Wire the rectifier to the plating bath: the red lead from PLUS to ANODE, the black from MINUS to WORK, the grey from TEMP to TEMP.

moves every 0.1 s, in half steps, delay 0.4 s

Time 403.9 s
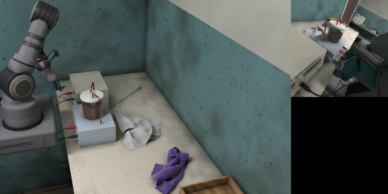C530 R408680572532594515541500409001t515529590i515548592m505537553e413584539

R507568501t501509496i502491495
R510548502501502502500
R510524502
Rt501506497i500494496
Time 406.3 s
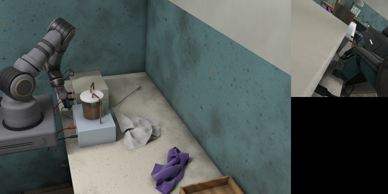C530 R416704575524597507527501404002t515528590i516548592m505537553e422602551

Rt502508497
R507498501t502513494i502488493m500500501
R510498502t503517491i503485490
R514498503i503484489
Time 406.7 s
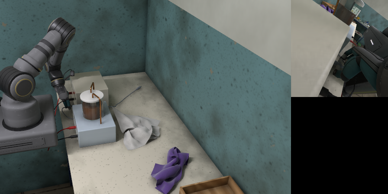C530 R416704575524597507527501404002t514528590i516547591m505537553e422602551

R517500504i503484489m500500499
R519500503
R519500505t504517491
R519500505
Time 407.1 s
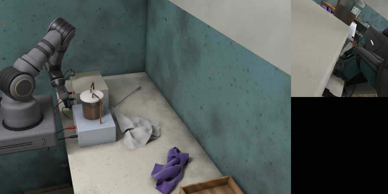C530 R417704575524597507527501404000t514529590i516547591m505537553e422602551

hold
hold
hold
hold
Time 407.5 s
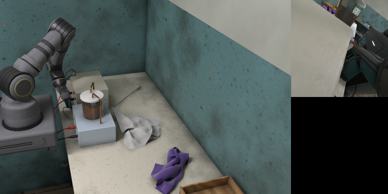C530 R418704576524597507527501404000t513530590i515548592m505537552e423602550

R506498499t504514493i503485491
R504498498t504512494i503487492
R501498497t504511494
R499500498t503508496i502491495
Rt501503499i501497499
Rt499500500i500501500
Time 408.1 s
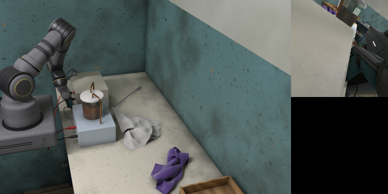C530 R419704576524597507527501404000t513530590i515548592m505537552e423602550

Rt499499500
Rt499498500i499502500
Rt500498500i500502500
Rt499495500i499507500m500500502
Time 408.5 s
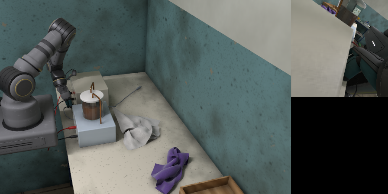C530 R419704576524597507527501404001t514529591i516548592m505537552e423602550

Rt500492500i499509499m500500505
R501498497t501494500i499507499
Rt501497500m500500505
Rm500500505
hold
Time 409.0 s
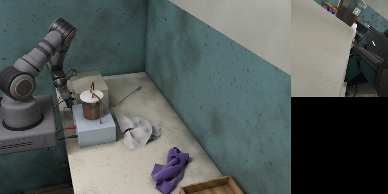C530 R419704576524597507527501404006t513526591i515552592m505537553e423602550

R501496497m500499503
R497482497
R491462495m500500501
R486428493
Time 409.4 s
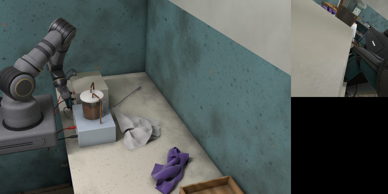C530 R419704576524597507527501404015t514520591i514559591m505537560e423602550

R483398492e487440453
R490374491
R503366497498498501500
R537380506496492506500
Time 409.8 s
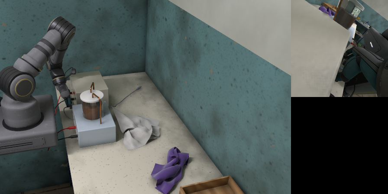C530 R418701576524597507527501404015t514520591i514559591m505536562e422600550

R573402514496486510500
R607434522494480516500
R626460527494476516500
R634482528492472517500
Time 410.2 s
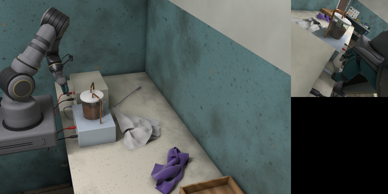C530 R416685575524597508527501404015t514520591i514559591m505537562e420590541

R638494528492472517500
R641498529492472517500
R642500527492472517500
R642500518490470517500
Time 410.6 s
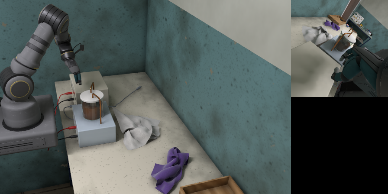C530 R429672578516598507536501407015t514520591i514559591m505537562e421585533

R642500501488470518500
R634500472488468518500
R621500442487468516500
R603508415487468516500
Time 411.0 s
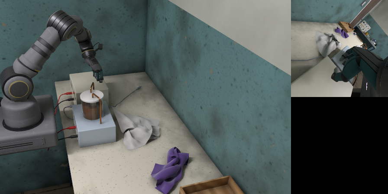C530 R453671584504600503551501414015t514520591i514559591m505537562e428590532

R589518397487470514500
R576538392485470515500
R568556393484470513500
R560574401484470513500
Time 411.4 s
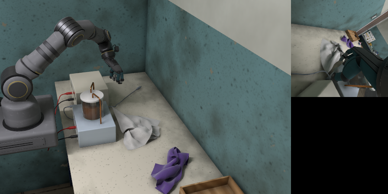C530 R472671581495600497563501423015t514520591i514559591m505537562e434595531

R555584409485472511500
R545584427487478510500
R535580444490482507500
R520564465
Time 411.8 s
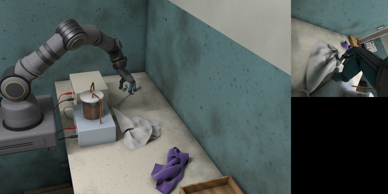C530 R485676564487598487575501434015t514520591i514559591m505537562e438595522

R510546483
R503528492
R501512497500500500500
hold
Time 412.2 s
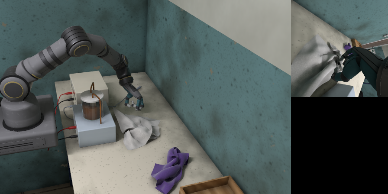C530 R492689551484596478583501445015t514520591i514559591m505537562e443599518

R500500500
hold
hold
hold
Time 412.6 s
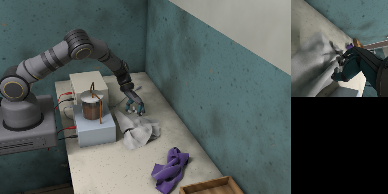C530 R494695549484596476585501447015t514520591i514559591m505537562e444602518

hold
Rt501498503i500503505m500500504
Rt501490511i500512512m499504519
Rt501478513i501523513m498522536
Rt501473509i503523508m498543537
Rt499480503i502517501m499544523
Rt498490500i503508499m500533508
Rt498496499m500517500
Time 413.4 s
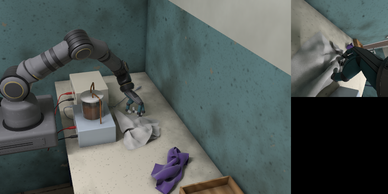C530 R494695549484596476585501447017t514519592i514561594m505537565e444602518

Rm500508500
Rt499505501i501498501m500498500
R501506497t499511501i500492501m500490500
R501514497t500515501i500489501m500489500
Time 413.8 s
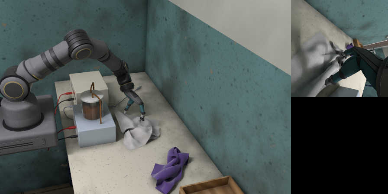C530 R494695549484596476585501447078t515492604i516588605m503578605e444602518

R502522499t500512500i500488500m500489500
R500528500t500503500i500489500m500494500
R500530500t500504500i500496500m500495500
R499530498i500501500m500500499
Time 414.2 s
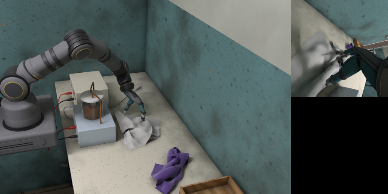C530 R494695549484596476585501447078t513495604i518586605m503584606e445602518

R500530500t500511500i500497500m500498500
R499532498t500501500i500499500
R502530499t500506500i500495500m500496500
R501530497t501512498i500491499m500493499
